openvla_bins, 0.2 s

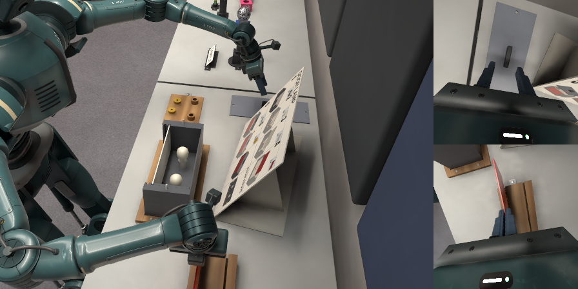R -37 233 921, -2 46 89, 99 11 -3, 2. L 161 -197 1471, 36 71 60, -10 67 -74, 45. Base. Camera 927, 5 -74 -67

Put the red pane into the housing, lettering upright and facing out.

130 99 102 128 128 128 1 128 128 128 128 128 128 105 128 128 128
